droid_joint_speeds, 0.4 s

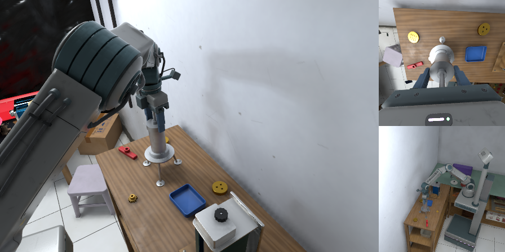R joints -21 50 47 79 -38 67 -125, 462 444 208, 0 0 -100, 30 -95 0, 59. Torso joints 544. Camera 335 -227 676, 28 76 -58, 93 -36 -4

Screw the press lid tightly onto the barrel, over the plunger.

[-0.23, -0.15, -0.45, 0.01, 0.38, -0.13, 1.85, 0.56, 0.000]
